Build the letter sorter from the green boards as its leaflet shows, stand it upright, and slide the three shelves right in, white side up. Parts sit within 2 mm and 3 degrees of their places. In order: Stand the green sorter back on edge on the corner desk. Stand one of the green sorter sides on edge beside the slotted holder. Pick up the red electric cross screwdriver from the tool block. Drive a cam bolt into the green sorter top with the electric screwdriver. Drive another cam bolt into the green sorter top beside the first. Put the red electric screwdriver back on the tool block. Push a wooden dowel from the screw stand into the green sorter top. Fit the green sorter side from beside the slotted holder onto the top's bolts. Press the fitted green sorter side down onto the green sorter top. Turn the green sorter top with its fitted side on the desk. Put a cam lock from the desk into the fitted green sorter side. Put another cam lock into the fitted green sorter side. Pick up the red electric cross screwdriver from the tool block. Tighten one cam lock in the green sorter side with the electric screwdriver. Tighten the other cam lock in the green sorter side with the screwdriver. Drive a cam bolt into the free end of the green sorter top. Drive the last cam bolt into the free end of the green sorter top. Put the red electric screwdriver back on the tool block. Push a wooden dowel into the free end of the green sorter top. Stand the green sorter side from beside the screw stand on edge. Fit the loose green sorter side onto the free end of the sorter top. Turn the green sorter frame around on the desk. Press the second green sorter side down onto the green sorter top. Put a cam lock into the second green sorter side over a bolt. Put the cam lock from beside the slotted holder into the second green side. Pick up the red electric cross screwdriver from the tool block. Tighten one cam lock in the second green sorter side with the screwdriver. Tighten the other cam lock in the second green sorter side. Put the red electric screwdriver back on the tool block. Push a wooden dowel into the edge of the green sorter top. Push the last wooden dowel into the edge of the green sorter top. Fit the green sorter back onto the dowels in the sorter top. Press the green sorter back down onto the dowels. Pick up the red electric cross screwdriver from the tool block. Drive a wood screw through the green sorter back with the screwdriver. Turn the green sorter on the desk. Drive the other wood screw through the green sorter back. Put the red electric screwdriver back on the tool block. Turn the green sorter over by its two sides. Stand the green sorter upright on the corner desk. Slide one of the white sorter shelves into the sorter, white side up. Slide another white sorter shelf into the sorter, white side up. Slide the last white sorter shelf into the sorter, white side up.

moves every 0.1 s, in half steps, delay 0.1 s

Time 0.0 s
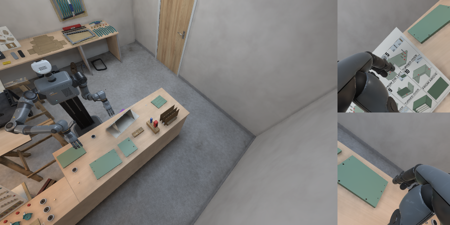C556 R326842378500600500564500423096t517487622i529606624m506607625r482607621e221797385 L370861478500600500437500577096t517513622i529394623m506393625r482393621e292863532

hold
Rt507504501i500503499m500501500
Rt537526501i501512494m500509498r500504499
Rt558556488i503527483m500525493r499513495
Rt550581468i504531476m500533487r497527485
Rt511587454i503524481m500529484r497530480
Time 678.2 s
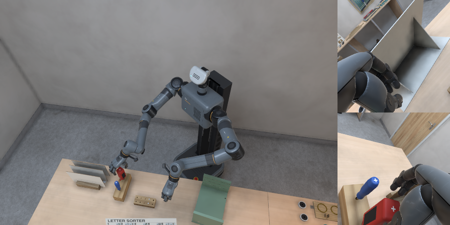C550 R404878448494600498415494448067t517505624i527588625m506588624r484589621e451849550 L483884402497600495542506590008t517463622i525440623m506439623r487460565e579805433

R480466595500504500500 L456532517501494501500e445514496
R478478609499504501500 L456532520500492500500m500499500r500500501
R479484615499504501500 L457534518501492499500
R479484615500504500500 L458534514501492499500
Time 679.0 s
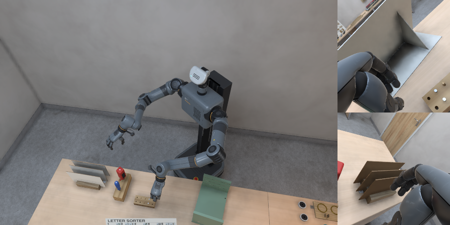C550 R396867490491600496412491453067t517505624i527588625m506588624r484589621e442857587 L465899408498600498532503595018t517470623i525436624m506436624r487460567e557813433

R479486615500504500500 L457534515500492500500
R479486615500504500500 L457534515500494500500
R480484613500504500500 L460534515500494500500e449524521
R480482613499504501500 L463532515501492501500
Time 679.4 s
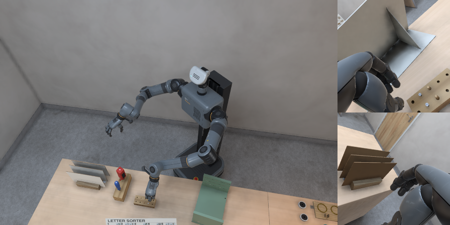C550 R391864515490599495411489456067t517505624i527588625m506588624r484589621e444857607 L456907411500600499527501596018t517470623i525436624m506436624r487460567e546820437

R479484615499504501500 L465528512501494501500
R478484612501504501500 L471524512500494500500
R481484603501504501500 L476518508
R484486590500504500500e535490557 L482516505500496500500
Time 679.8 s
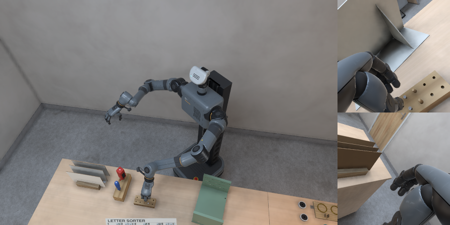C550 R386860540489599495410487459067t517505624i527588625m506588624r484589621e451856626 L448913414500600500522501598018t517470623i525436624m506436624r487460567e536825442

R488490567500504500500 L486512504
R493492542 L490508505500498500500
R497496519
L499500499
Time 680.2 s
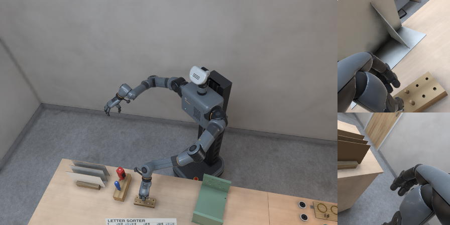C550 R383858556488599494409487461067t517505624i527588625m506588624r484589621e457855636 L444916416500600500519500598018t517470623i525436624m506436624r487460567e532828445

R500500500
hold
L500502500
L500514500
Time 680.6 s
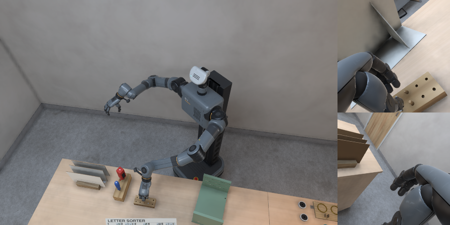C550 R383858556488599495409487461067t517505624i527588625m506588624r484589621e457854636 L444916415500600500519500598018t517470623i525436624m506436624r487460567e532829445

L500528503
L500540506
L500542503
L500538503
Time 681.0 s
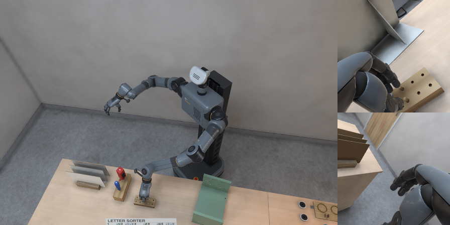C550 R383858556488599495409487461067t517505624i527588625m506588624r484589621e457854636 L444923416500600500519500598018t517470623i525436624m506436624r487460567e531832446

L500530503e491514510
L500524500
L500518500
L503512500
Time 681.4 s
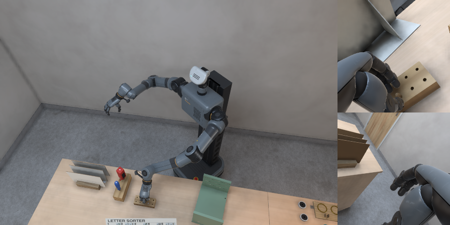C550 R383858556488599495409487461067t517505624i527588625m506588624r484589621e457854636 L444929416500600500519500598018t517470623i525436624m506436624r487460567e529836448

hold
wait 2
L500500500
L499504499
L500506500
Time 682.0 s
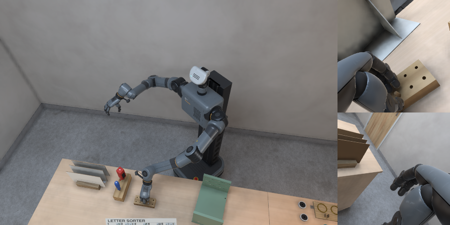C550 R383858556488599495409487461067t517505624i527588625m506588624r484589621e457854636 L444930416500600500519500598018t517470623i525436624m506436624r487460567e529838449

L500506500
L500506500
L500508500
hold
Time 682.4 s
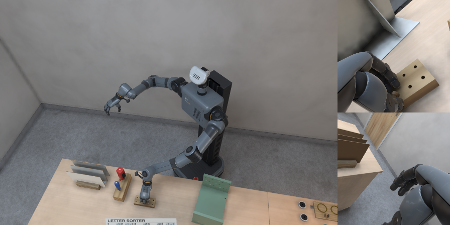C550 R383858556488599495409487461067t517505624i527588625m506588624r484589621e457854636 L444931416500600499519501598018t517470623i525437624m506436624r487460567e529839449

L501500501
hold
hold
L500500500
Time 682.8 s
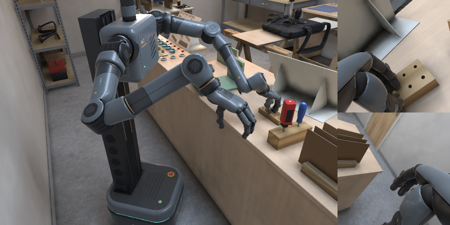C532 R540620412511599493584487447067t517505624i527588625m506588624r484589621e432617429 L621694541501600500408501461018t517470623i525436624m506436624r487460567e546601593

Li500499501
hold
hold
hold
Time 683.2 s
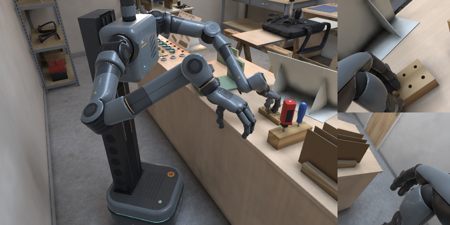C532 R540620412511599493584487447067t517505624i527588625m506588624r484589621e432617429 L621694541500600500408500461018t517471623i525436625m506436624r487460567e546601593

Lt500498500i500502500m500501500
Lt500495500i499506500m500505500
hold
Lt500495500i499507499m500505500
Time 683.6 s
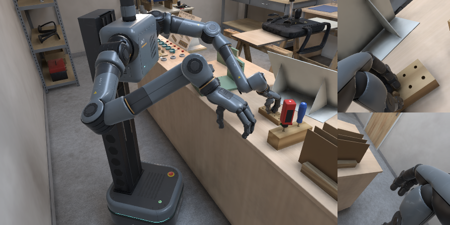C532 R540620412511599493584487447067t517505624i527588625m506588624r484589621e432617429 L621694541501600500408501460010t517467624i525440625m506440624r487460567e546601593

Lt500496500i499507499m500505500
Lt500496500i499506500m500505500
Lt500496500m500505500
Lt500499500i500501500m500501500
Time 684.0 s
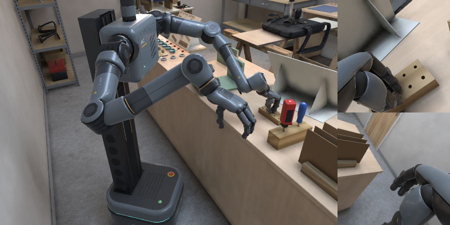C532 R540620412511599493584487447067t517505624i527588625m506588624r484589621e432617429 L621694541501600500408500461001t517463624i524446625m506445625r487460567e546601593

Lt500496499i500503499m500501499r500500499
L500502500500500502500t501492497i500504498m500503498r500500497
Lm500503498
L500500502i500503499m500504499r500500497
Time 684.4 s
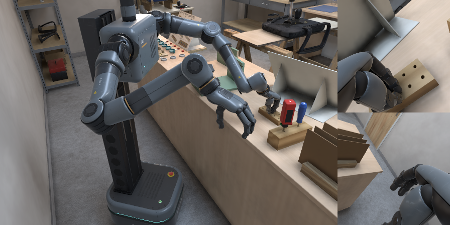C532 R540620412511599493584487447067t517505624i527588625m506588624r484589621e432617429 L621694541500600500408500461000t517462623i524449624m506445624r487460565e546601593

Lt501493498m500504498r500500497
Lm500505498r500500497
hold
Li500503499m500504499r500500497
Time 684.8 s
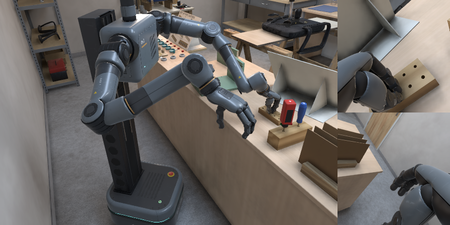C532 R540620412511599493584487447067t517505624i527588625m506588624r484589621e432617429 L621694541500600500408500461000t517461623i524449624m506446624r487460561e546601593

hold
hold
Lt500493498m500504498r500499498
L500490500
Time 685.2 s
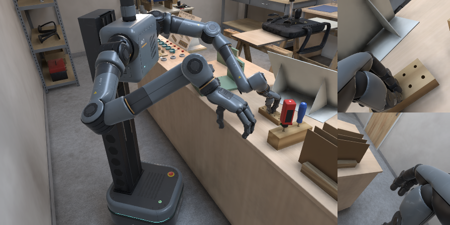C532 R540620412511599493584487447067t517505624i527588625m506588624r484589621e432617429 L621694541500600500408500461000t517461623i524450624m506446625r487459558e546601593

L500476500
L500466500498500500500r500499499
L498460500
L492450516
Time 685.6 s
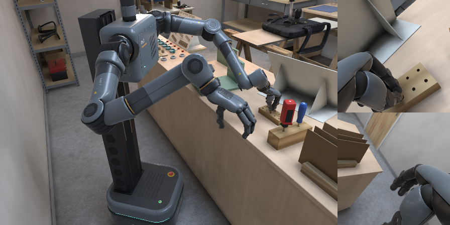C532 R540620412511599493584487447067t517505624i527588625m506588624r484589621e432617429 L621687542500600499408499461000t517460623i524450624m506446625r487458557e547597596

L482438533500498500500e507446554
L467434560500494500500e504436573
Re500500500 L452438582502492500500e492436593
L445442594502492501500e482444599
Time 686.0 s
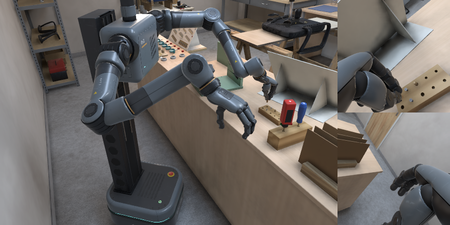C532 R540621412511599493584487447067t517505624i527588625m506588624r484589621e432617429 L615675551500600500409500458000t517460623i524450624m506446625r487458557e548587606

L446444598500490502500e470446602
L449450599500490502500e461452598
L450456603502490501500e453458592
L452460607502488501500e444464590
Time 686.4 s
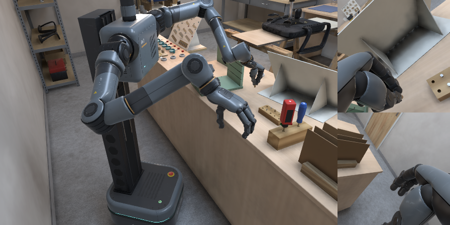C532 R540621412511599493584487447067t517505624i527588625m506588624r484589621e432617429 L602663575501600500413501451000t517460623i524450624m506445625r487458557e538574633

L453466611500488502500e437472586
L461480615500486502500e434482581
L468492619502486501500e431486571
L472502620502484501500
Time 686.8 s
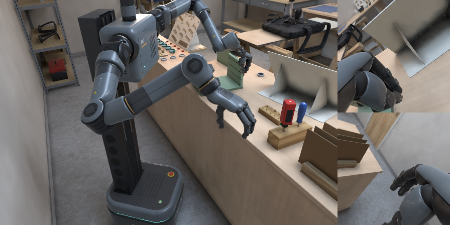C532 R540620412511599493584487447067t517505624i527588625m506588624r484589621e432617429 L594658596500600500417500444000t517460623i524450624m506445625r487458557e527570648

L474506618500484502500
L468508619500484502500
L462508619502484500500
L456504614502484500500
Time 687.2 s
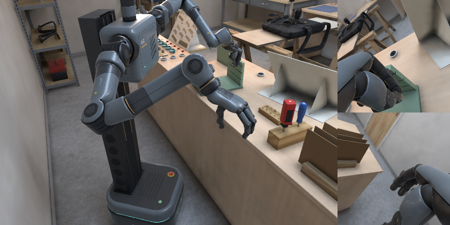C532 R540620412511599493584487447067t517505624i527588625m506588624r484589621e432617429 L587659623500600500425500434000t517460623i524450624m506445625r487458557e511568660

L454504613500484502500
L455514610500482502500
L463526608500480500500
L482550599500480500500
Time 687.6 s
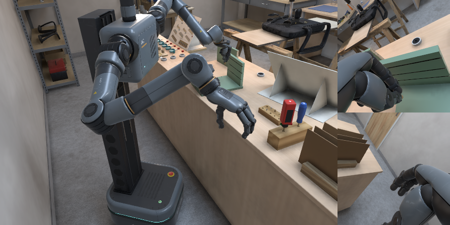C532 R540620412511599493584487447067t517505624i527588625m506588624r484589621e432617429 L576662650499600501436500424000t517460623i524450624m506445625r487458557e491566668

L500574589500480500500
L517586568500482500500
L527590549498484499500
L526570529498488499500
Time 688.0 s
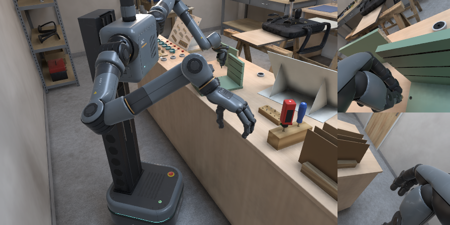C532 R540620412511599493584487447067t517505624i527588625m506588624r484589621e432617429 L578680666499600499447499415000t517460623i524450624m506445625r487458557e501570666

L516546516500492500500
L508522508
hold
Lt500496499i500501500m500503499r500499500
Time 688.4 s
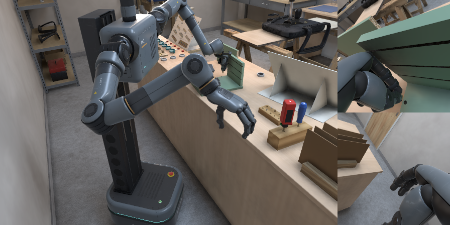C532 R540620412511599493584487447067t517505624i527588625m506588624r484589621e432617429 L580686669499600499450499414000t517460623i524450624m506445625r487458557e507573664

L504500499r500500501
L502502500m500503498r500500502
L499510502500500500500i500502499m500504498
L493522504i500501499m500503498
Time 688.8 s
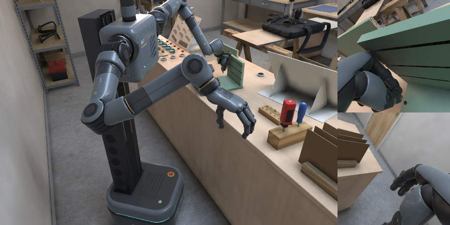C532 R540620412511599493584487447067t517505624i527588625m506588624r484589621e432617429 L580687669500600499450499413000t517460623i524450624m506445625r487458558e507574664

L491528504502500500500
L493524504
L496514501
hold
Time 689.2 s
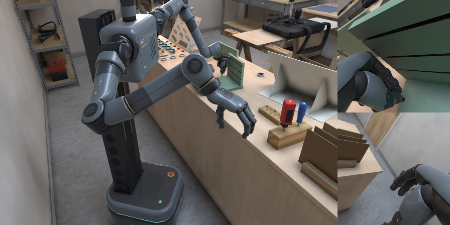C532 R540620412511599493584487447067t517505624i527588625m506588624r484589621e432617429 L579692670500600500450500413000t517460623i524450624m506445625r487458559e509576663

hold
Lt500495498
L498502500m500504498
L496504501r500500499
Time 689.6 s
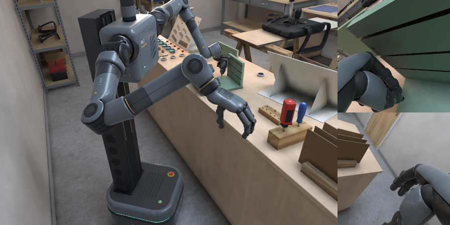C532 R540620412511599493584487447067t517505624i527588625m506588624r484589621e432617429 L579692669500600500450500414000t517460623i524450624m506445625r487458559e509576663

L496506501i500502499
L500506500
L500508500
L500510500t500494498
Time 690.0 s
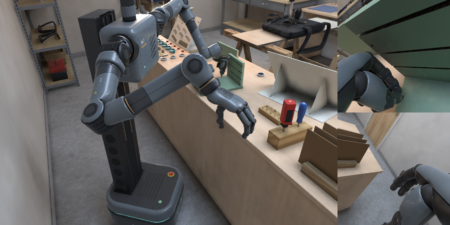C532 R540620412511599493584487447067t517505624i527588625m506588624r484589621e432617429 L579694669500600500450500414000t517460623i524450624m506445625r487458558e509577663

L500510500
L500508500r500500499
L500498502m500504499
L500498502
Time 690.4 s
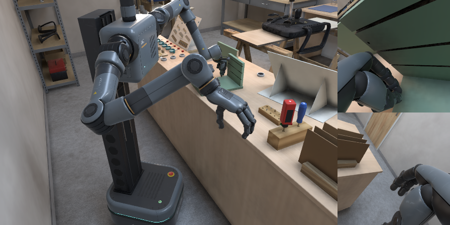C532 R540620412511599493584487447067t517505624i527588625m506588624r484589621e432617429 L579695669500600500450500414000t517460623i524451623m506445624r486458557e510577663

hold
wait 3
L498500500
L498500499
L498500499
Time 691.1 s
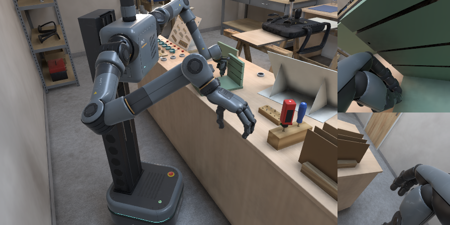C532 R540620412511599493584487447067t517505624i527588625m506588624r484589621e432617429 L579695669500600500450500414000t517460623i524451623m506446625r486458557e510577663

hold
hold
L499500502
L500500502
L500500502
L500502502
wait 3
Lt500495498i500500501m500503498
L499502502t500501500i501494501m500498499r500501504
Lt500508501i501487502m500492500r500502508
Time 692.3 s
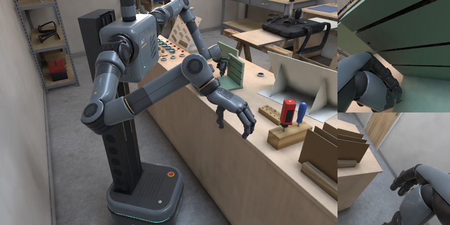C532 R540620412511599493584487447067t517505624i527588625m506588624r484589621e432617429 L579695669500600500450500414000t517460623i524451624m506446624r487458557e510577663

Lt500510501i501486501m500491501r500500507
L500502502t500509500i501487500m500492500r500500506
Li501495500m500496500r500501503
Lt500501500m500499500r500501502
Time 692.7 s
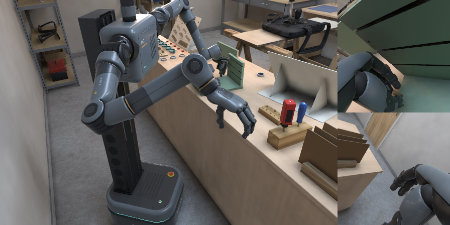C532 R540620412511599493584487447067t517505624i527588625m506588624r484589621e432617429 L578695670500600500450500413017t517470623i525436625m506436624r487459565e510578663

Li500501500
hold
hold
L500492500
L500476500
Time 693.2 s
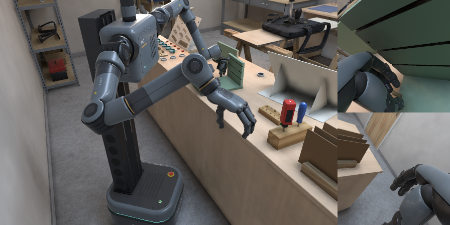C532 R540620412511599493584487447067t517505624i527588625m506588624r484589621e432617429 L578695670500600500450500414018t517470624i525436625m506436625r487460567e510577663

L495468505
L489474513
L489484513
L493494506
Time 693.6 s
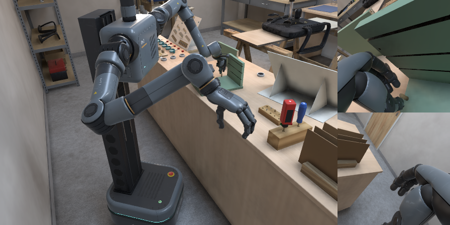C532 R540620412511599493584487447067t517505624i527588625m506588624r484589621e432617429 L577690671500600501450500413018t517470624i525436625m506436625r487460567e506575664

hold
hold
hold
L512500505
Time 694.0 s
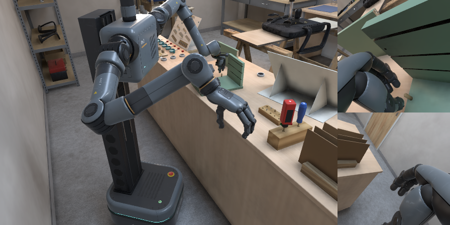C532 R540620412511599493584487447067t517505624i527588625m506588624r484589621e432617429 L577689672500600500450500414018t517470624i525436625m506436625r487460567e505574665

L523502511
L523506509
L514510505
L505508503
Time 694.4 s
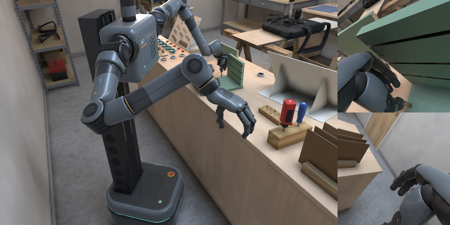C532 R540620412511599493584487447067t517505624i527588625m506588624r484589621e432617429 L580690673500600500450500414018t517470624i525436625m506436625r487460567e507575664

hold
hold
hold
hold
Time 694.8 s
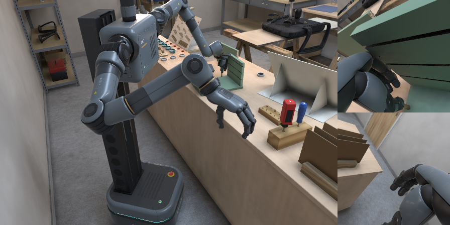C532 R540620412511599493584487447067t517505624i527588625m506588624r484589621e432617429 L581691674500600500450500414018t517470624i525436625m506436625r487460567e508576664

L500504500
L500506500
L500508500
L498508500
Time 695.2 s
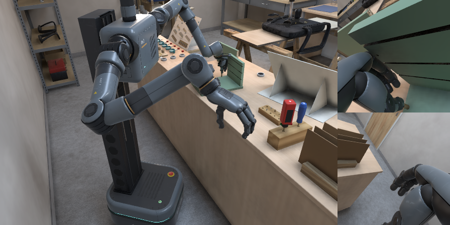C532 R540620412511599493584487447067t517505624i527588625m506588624r484589621e432617429 L581692673500600500450500414018t517470624i525436625m506436625r487460567e509576663

L500500500
L500498502
hold
hold
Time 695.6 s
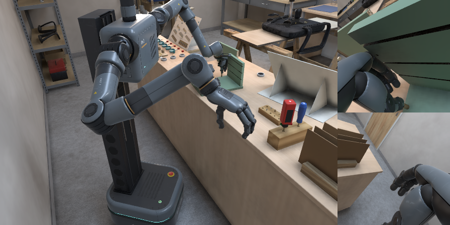C532 R540620412511599493584487447067t517505624i527588625m506588624r484589621e432617429 L581692674500600500450500414018t517471624i525436625m506436625r487460567e509576663

hold
hold
L500502500
L500506500
L500508500
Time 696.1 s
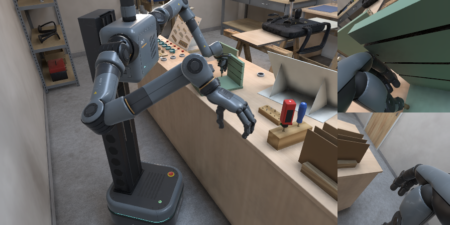C532 R540620412511599493584487447067t517505624i527588625m506588624r484589621e432617429 L581692674500600500450500413018t517471624i525436625m506436625r487460567e509576663

L500512500
L500514500
L500516502
L499518502t500501500
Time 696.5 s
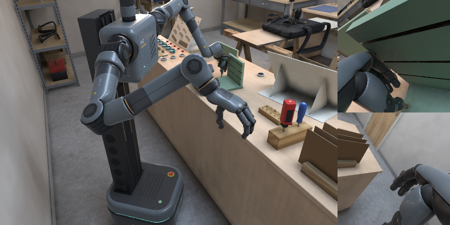C532 R540620412511599493584487447067t517505624i527588625m506588624r484589621e432617429 L581692673500600500450500413018t516470623i525436625m506436625r487460567e509577663

L499520502
L499522502
Lt501501501
hold
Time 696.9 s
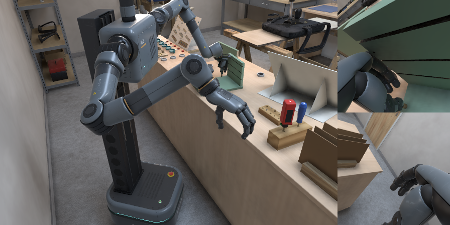C532 R539621412511599493584487447067t517505624i527588625m506588624r484589621e432617429 L581693673500600500450500414017t516470623i525436625m506436625r487460567e510578663

L499518502
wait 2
L499514502t502502501
L499510502
L500506502
L500496500
